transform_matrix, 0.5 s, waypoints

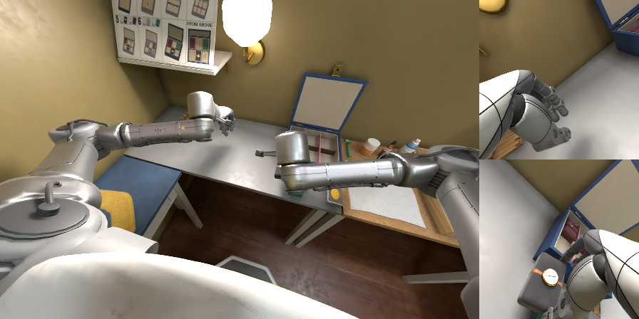R 523 -53 111, -3 -16 -99, 100 -10 -1, 56, tips 10 1 134, 17 98 136, 7 48 68, -11 47 60. L 634 223 133, 10 -2 -99, -99 12 -10, 17, tips 16 -34 134, 26 -67 136, 7 -67 135, -11 -43 71. Base. Camera 129 23 604, 60 17 -78, 28 -96 0
right matrix: 0.094 0.995 -0.026 0.523 0.982 -0.097 -0.159 -0.053 -0.161 -0.011 -0.987 0.111; gripper: 0.056; thumb: 0.010 0.001 0.134; index: 0.017 0.098 0.136; middle: 0.007 0.048 0.068; ring: -0.011 0.047 0.060
left matrix: -0.116 -0.988 0.102 0.634 -0.993 0.115 -0.015 0.223 0.003 -0.103 -0.995 0.133; gripper: 0.017; thumb: 0.016 -0.034 0.134; index: 0.026 -0.067 0.136; middle: 0.007 -0.067 0.135; ring: -0.011 -0.043 0.071
base: 0.000 0.000 0.000

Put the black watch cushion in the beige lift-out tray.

right matrix: 0.076 0.995 -0.070 0.603 0.951 -0.093 -0.296 -0.114 -0.301 -0.044 -0.953 0.131; gripper: 0.041; thumb: 0.012 0.035 0.132; index: 0.019 0.064 0.133; ring: -0.011 0.046 0.061
left matrix: -0.117 -0.988 0.102 0.634 -0.993 0.116 -0.015 0.223 0.003 -0.103 -0.995 0.133; thumb: 0.016 -0.033 0.134; index: 0.027 -0.068 0.136
